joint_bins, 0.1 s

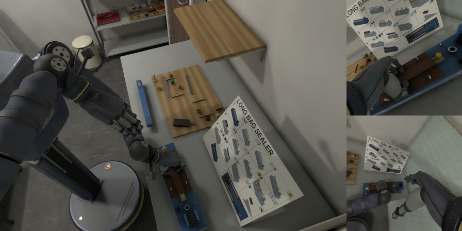R joints 116 15 -82 111 81 -98 94, 440 29 439, 0 0 -100, 100 0 0, 96, tips 15 -12 123, 21 106 124, 4 106 125, -13 107 122, -28 104 102. L joints 29 7 -44 92 -9 -93 80, 562 60 64, 9 -13 -99, -81 -59 1, 14, tips 18 -26 107, 18 -66 108, 7 -45 63, -10 -43 56, -22 -42 51. Torso joints 809. Camera 728 -245 931, -24 55 -80, 95 30 -8

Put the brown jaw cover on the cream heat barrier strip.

128 128 128 128 128 128 128 255 128 128 128 128 128 128 128 128 128 128 128 128 128 128 128 128 128 128 129 128 127 127 47 127 130 128 127 126 128 128 128 128 128 128 128 128 128 128 128
